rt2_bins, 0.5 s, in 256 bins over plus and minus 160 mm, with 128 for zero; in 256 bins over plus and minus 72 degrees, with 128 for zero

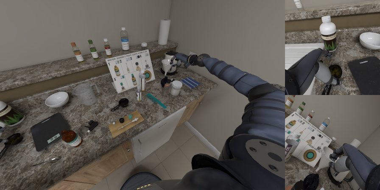R 680 -492 1164, 53 12 -84, 82 17 55, 0, tips 14 40 124, 24 52 124, 7 52 125, -11 43 56, -22 42 51. L 599 603 997, 26 -43 -87, -85 -52 0, 84, tips 15 3 124, 24 -96 125, 6 -96 125, -10 -40 66, -21 -39 59. Base. Head -21 45. Camera 126 -30 1517, 66 -26 -71, -36 -93 0

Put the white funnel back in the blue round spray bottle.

0 132 117 121 128 128 125 255 128 128 128 128 128 128 128 128 128 128 128 128 128 128 128 128 128 128 128 128 128 33 128 128 128 128 128 128 128 128 128 128 128 128 128 128 128 128 128 128 128 128
